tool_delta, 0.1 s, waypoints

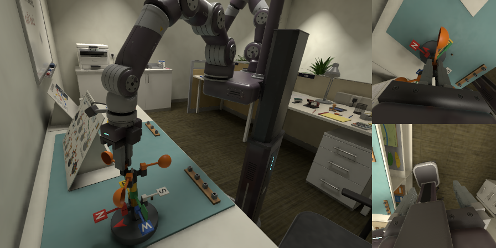R 188 184 1249, 0 100 0, 65 0 76, 94. L -151 308 427, -5 100 1, 46 1 89, 14. Base. Camera 528, 2 39 92, 100 -6 0

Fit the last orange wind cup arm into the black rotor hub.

R500500500 L500500500500500500497 B500500500
